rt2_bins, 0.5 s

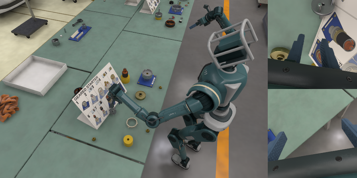R 421 -384 424, 66 -10 -74, -16 -99 -1, 110. L 546 431 130, 19 -21 -96, 97 21 14, 32. Base. Camera -52 955 1171, 42 -50 -75, -77 -64 0

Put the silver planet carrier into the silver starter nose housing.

0 128 128 128 128 128 128 0 127 168 110 114 151 179 181 128 128 128
